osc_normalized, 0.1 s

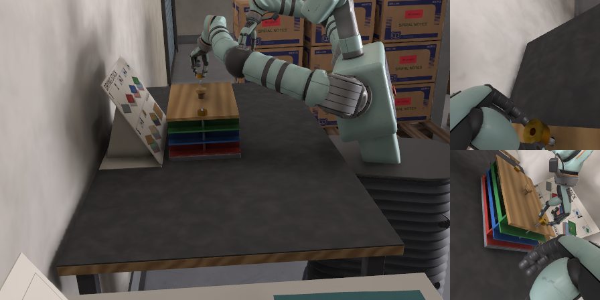R 516 -366 1048, 1 0 -100, 43 90 1, 45, tips 13 11 105, 17 68 105, 3 68 105. L 639 -126 1008, 0 0 -100, -90 43 0, 13, tips 13 -22 104, 13 -57 105, 6 -37 53. Base. Camera 47 1515 1444, 27 -88 -39, -96 -28 -3

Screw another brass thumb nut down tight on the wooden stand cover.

[0.000, 0.000, 0.000, 0.000, 0.000, 0.000, -0.12, 0.000, 0.000, 0.000, 0.000, 0.000, 0.000, 0.000, 0.000, 0.000, -0.006, 0.001, -0.006, 0.000, 0.000, 0.000, 1.00, 0.000, 0.000, 0.000, 0.000, 0.000, 0.000, 0.000, 0.000, 0.000, 0.000, 0.000, 0.000]
